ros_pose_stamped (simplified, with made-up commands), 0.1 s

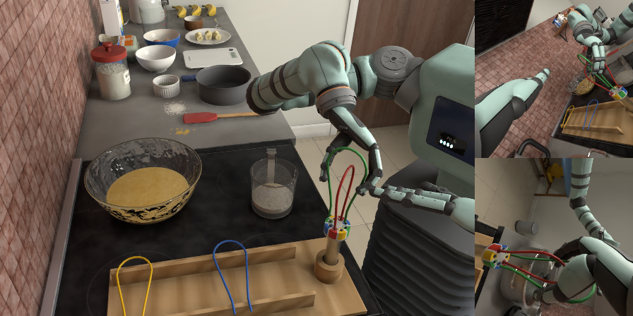R 480 -33 237, 66 25 -71, -33 94 3, 49, tips 12 8 105, 17 70 106, 3 68 105. L 542 139 282, 14 -45 -88, -27 84 -47, 24, tips 47 -87 62, 22 -118 84, 3 -130 85. Base. Camera 927 267 657, -49 -64 -59, -79 61 0
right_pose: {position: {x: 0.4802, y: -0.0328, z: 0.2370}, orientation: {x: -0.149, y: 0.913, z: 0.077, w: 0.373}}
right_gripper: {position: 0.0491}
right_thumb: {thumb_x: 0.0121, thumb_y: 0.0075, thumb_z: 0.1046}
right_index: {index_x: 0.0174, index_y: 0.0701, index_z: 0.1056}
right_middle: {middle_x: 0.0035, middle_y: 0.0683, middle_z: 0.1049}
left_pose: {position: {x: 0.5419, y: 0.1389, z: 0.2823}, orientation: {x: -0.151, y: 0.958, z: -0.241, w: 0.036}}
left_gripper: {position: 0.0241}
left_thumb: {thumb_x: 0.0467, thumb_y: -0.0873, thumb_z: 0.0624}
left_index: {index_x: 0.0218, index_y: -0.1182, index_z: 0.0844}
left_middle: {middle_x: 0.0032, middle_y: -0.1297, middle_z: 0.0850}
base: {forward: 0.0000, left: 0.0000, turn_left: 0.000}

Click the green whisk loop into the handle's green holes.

right_pose: {position: {x: 0.4798, y: -0.0323, z: 0.2344}, orientation: {x: -0.150, y: 0.914, z: 0.076, w: 0.370}}
right_gripper: {position: 0.0343}
right_thumb: {thumb_x: 0.0122, thumb_y: 0.0106, thumb_z: 0.1046}
right_index: {index_x: 0.0172, index_y: 0.0662, index_z: 0.1055}
right_middle: {middle_x: 0.0035, middle_y: 0.0688, middle_z: 0.1050}
left_pose: {position: {x: 0.5420, y: 0.1390, z: 0.2823}, orientation: {x: -0.151, y: 0.958, z: -0.241, w: 0.036}}
left_gripper: {position: 0.0242}
left_thumb: {thumb_x: 0.0467, thumb_y: -0.0873, thumb_z: 0.0623}
left_index: {index_x: 0.0228, index_y: -0.1201, index_z: 0.0817}
left_middle: {middle_x: 0.0032, middle_y: -0.1309, middle_z: 0.0841}
base: {forward: 0.0001, left: 0.0000, turn_left: 0.000}
